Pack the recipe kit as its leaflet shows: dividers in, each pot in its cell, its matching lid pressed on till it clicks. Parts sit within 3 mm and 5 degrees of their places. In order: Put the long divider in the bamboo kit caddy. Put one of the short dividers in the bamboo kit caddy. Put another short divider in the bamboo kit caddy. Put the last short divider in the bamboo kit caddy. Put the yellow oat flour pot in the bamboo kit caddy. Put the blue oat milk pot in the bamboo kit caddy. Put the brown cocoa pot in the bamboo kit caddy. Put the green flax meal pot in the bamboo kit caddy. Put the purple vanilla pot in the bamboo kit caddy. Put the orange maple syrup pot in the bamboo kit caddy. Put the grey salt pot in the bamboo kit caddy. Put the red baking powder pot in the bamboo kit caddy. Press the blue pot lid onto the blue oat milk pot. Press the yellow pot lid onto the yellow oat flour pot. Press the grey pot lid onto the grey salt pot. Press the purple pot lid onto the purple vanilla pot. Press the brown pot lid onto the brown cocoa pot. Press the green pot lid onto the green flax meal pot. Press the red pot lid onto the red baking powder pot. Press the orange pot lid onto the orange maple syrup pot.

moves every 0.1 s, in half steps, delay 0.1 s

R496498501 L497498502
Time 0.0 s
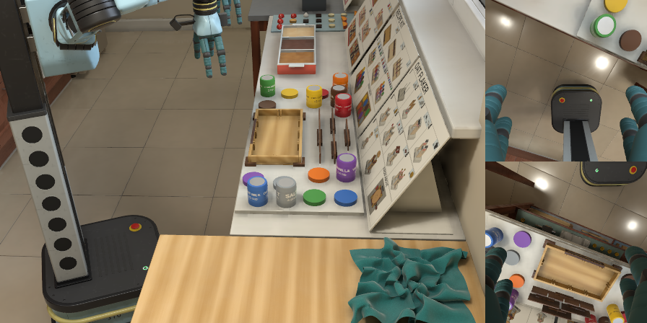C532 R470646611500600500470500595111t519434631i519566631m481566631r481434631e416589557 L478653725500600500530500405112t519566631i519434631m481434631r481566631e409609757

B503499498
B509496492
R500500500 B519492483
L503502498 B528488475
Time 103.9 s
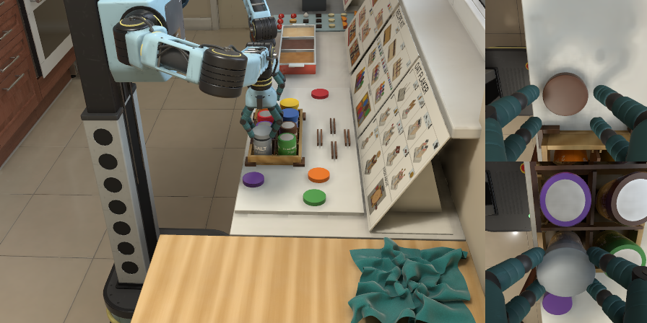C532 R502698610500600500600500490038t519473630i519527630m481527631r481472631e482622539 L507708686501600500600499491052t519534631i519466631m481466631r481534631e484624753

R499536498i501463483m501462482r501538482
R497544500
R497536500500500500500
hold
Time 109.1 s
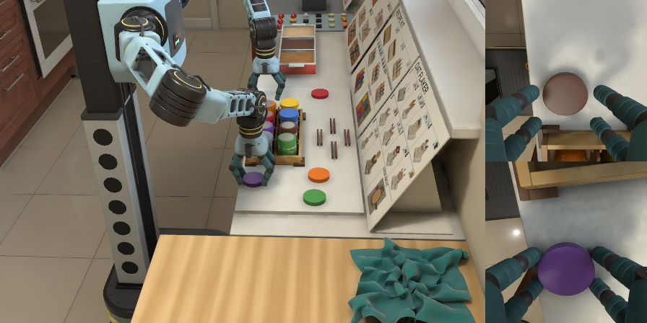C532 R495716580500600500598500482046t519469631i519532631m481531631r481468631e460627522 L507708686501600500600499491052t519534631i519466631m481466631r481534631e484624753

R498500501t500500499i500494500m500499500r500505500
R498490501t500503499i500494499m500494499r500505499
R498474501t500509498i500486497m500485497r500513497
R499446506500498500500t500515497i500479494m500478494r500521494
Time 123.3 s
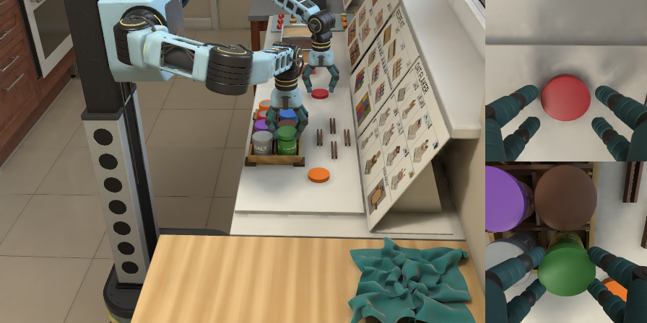C532 R519698608500600500600500490038t519474630i519528631m481529631r481472631e485622543 L551712704500600500600500491055t518536631i519465631m481464631r481536631e493628744

R497542500502500499500i501461482m501461482r501538482
R497536500
R496526498
R499516498
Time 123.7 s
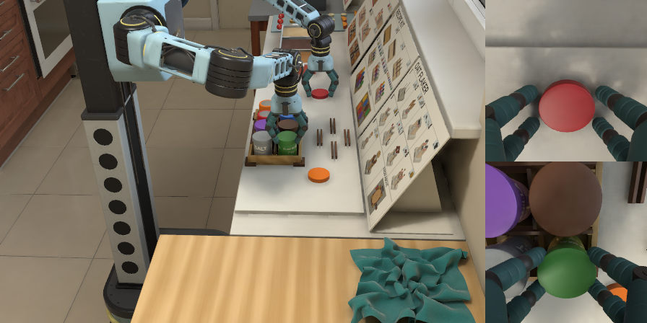C532 R519702608501600500600499490037t519474630i519528630m481529630r481473630e485625543 L551715704500600500600500491055t518536631i519465631m481464631r481536631e493629743

R499506498
R499504498
hold
L499498498
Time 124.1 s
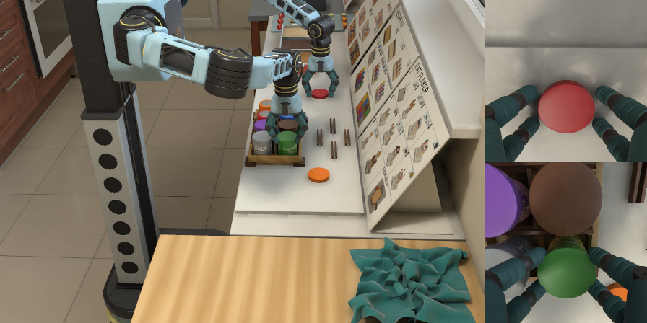C532 R519702608500600500600500490038t519474630i519528631m481529630r481473630e485625543 L551716704500600500600500491055t518536631i519465631m481464631r481536631e493629743

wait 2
R497502500t500513496i500479494m500479494r500520494 L499502498t500495500i500505500m500505500r500495500
R497500500t500499500i500499500m500499500r500499500 L499504498
Rt500498500i500502500m500502500r500498500 Lt500495500i500505500m500505500r500495500
Rt500497500i500504500m500504500r500497500 L497502500t500495500i500505500m500505500r500495500
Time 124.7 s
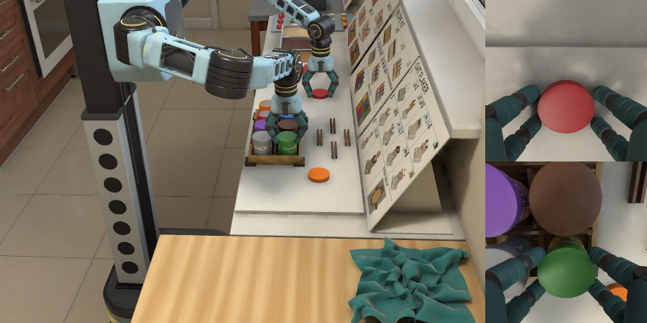C532 R519702608500600500600500490040t519473630i519529631m481529631r481471630e485625543 L551716704500600500600500491049t518533631i519467631m481467631r481533631e493629743

Rt500497500i500504500m500504500r500497500 Lt500495500i500505500m500505500r500495500
R499498498 L497500500t500500499i500505500m500500501r500495500
R499488498t500498500m500501500 L497490500t500499500i500502500m500502500r500498500
R500472497t500498500e499480496 L496474498t500493499i500510498m500511498r500491498
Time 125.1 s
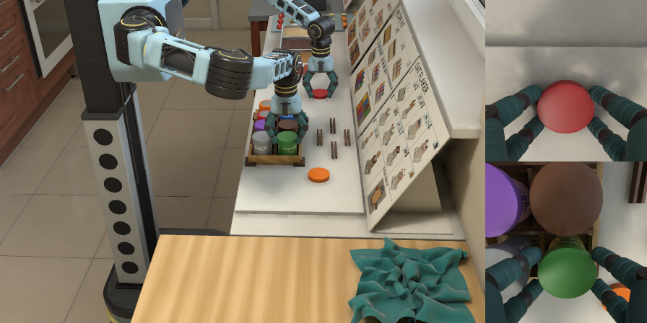C532 R519702608500600500600500490048t519469630i519533631m481534631r481468630e485625543 L551716704500600500600500491045t519530631i519469632m481469632r481530632e493629743

R505452491r500499500 L490448490t500487497i500518495m500519495r500483495e497472510
R514438479t499498501 L480428478t500484496i500523493m500523493r500477493e496468511
R530452457r500499501 L462420454e493462513
R545478434 L445426429r500479494
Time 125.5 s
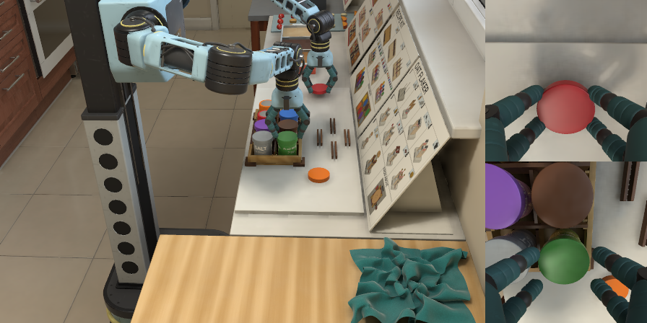C532 R520696607500600500600500490050t519467630i519533631m481534631r481467630e484621541 L550710702500600500600500491041t519528631i519471631m481471631r481528631e492626745

R557510420 L427444410
R560532418 L420460397
R559546419 L414472392
R555554424 L412478391
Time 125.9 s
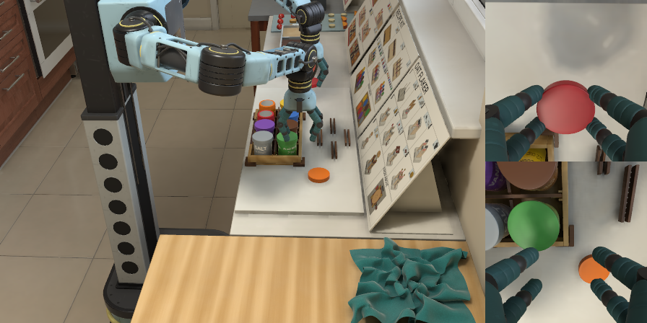C532 R530696594500600501600501490051t518466631i519533631m481534631r481466631e481622537 L539699687501600500600499491040t519528631i519471631m481472631r481528631e493622744

R547560433 L412480391
R538562448 L412482391
R523546467 L412482391
R511526484 L411482389e542494430
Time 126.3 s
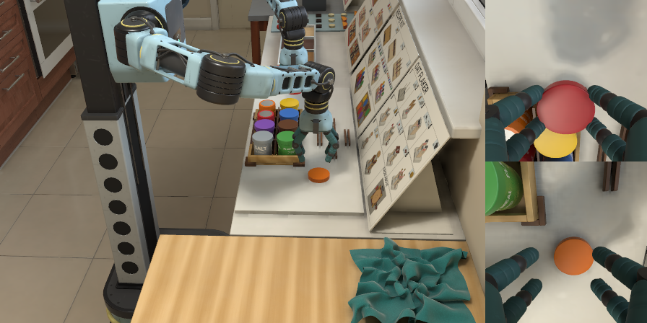C532 R537706583499600501600501490051t518466631i519533631m481534631r481466631e481626538 L525696669501600501600499491040t519528631i519471631m481472631r481528631e498621737

L411484389
L413490395
L424506409
L441520427
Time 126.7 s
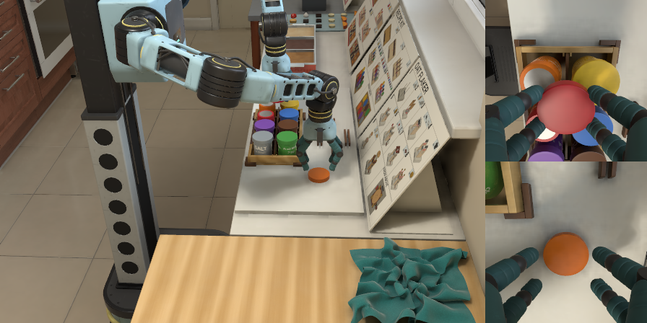C532 R538708582500600500600500490051t518466631i519533631m481534631r481466631e481626538 L511693651501600501600499491040t519528631i519471631m481472631r481528631e505621724

L462520454
hold
hold
hold
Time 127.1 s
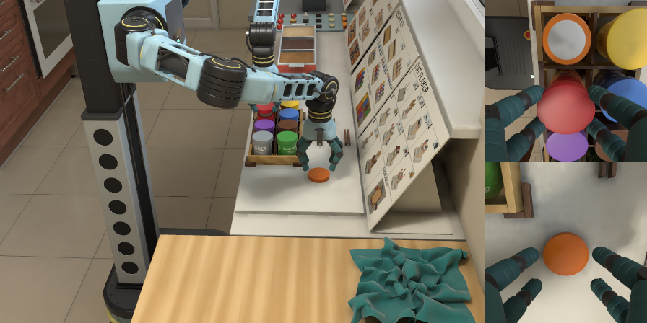C532 R538708582500600500600500490051t518466631i519533631m481534631r481466631e481626538 L505696644500600500600500491040t519528631i519471631m481472631r481528631e506623718

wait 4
R497498502 L500500503
hold
hold
hold
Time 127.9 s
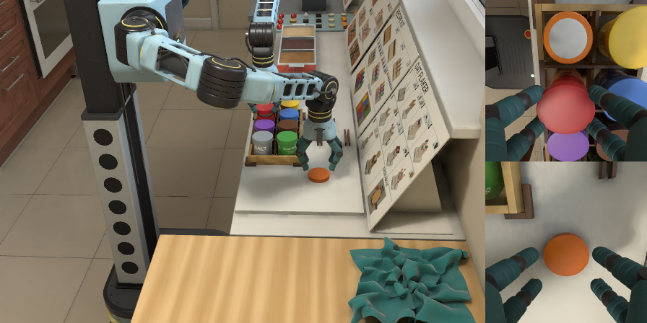C532 R538708582500600500600500490051t518466631i519533631m481534631r481466631e481626538 L505696644500600500600500491040t519528631i519471631m481472631r481528631e506623718

R500518503t500498500i500503501m500502501r500498500 L498508501t499484495i501526491m501526491r501475492
R500534503498498501500 L500516500t499475491i501537484m501537483r501464484
R500544503i500502500m500502500 L500524500t499474491i501539483m501539482r501462483
R500540503m500501500 L502528499m501539482r501462483
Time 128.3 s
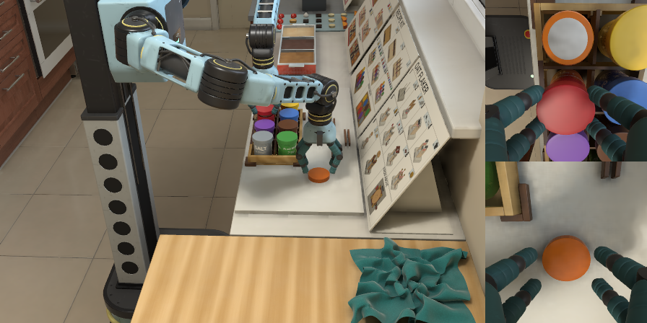C532 R538712582499600500600501491055t518464631i519536631m481535631r481465631e482629539 L505699644500600500600500491039t519527630i519471631m481472631r481527631e506624718

R497528502 L500536500i501539482m501539482r501463483
L498542501
L498534501
hold
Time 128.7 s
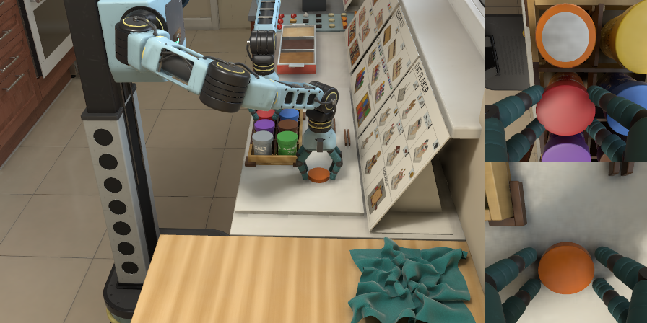C532 R538715583500600500600500491055t518464631i519536631m481536631r481465631e482630540 L505702643501600500600499491039t519527630i519472630m481473630r481527630e506626717

L498516504500500500500
L498506504
R503500500
L497506502
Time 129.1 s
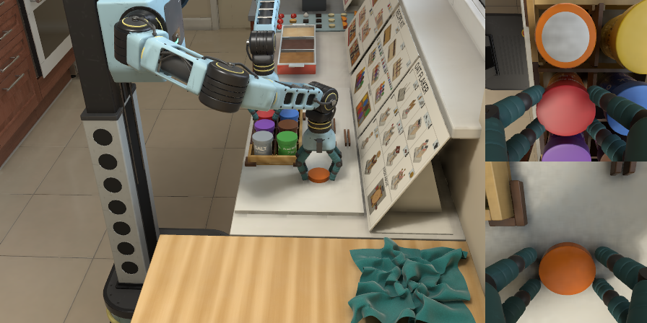C532 R538716583499600500600501491055t518464631i519536631m481536631r481465631e482631541 L505702643501600499600499491039t519527630i519472630m481473630r481527630e506627717

hold
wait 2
R498500501t500505500i500495500m500495500r500505500 L498504501t500480494i500530489m500530489r500470489
R497502500 L500502503t500493499i500511498m500511498r500489498
R497504500502502499500t500505500i500495500m500495500r500505500 Lt500501500i500499500m500499500r500501500
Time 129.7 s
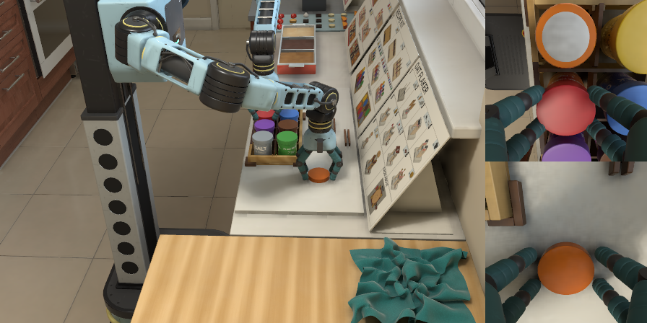C532 R538716583499600500600500491051t518467631i519534631m481534631r481467631e482631540 L505702643501600500600499491039t519527630i519472630m481472630r481527631e506626717

Rt500505500i500495500m500495500r500505500e500498500 L498502504t500503500i500497500m500497500r500503500
R498500501t500505500i500495500m500495500r500505500 L497502502t500504500i500496500m500496500r500504500
R498498501t501500500i500499500m500499500r500502500 L498500501
R500488503t500505499i500492498m500492498r500509498 L498488501i500499500r500502500
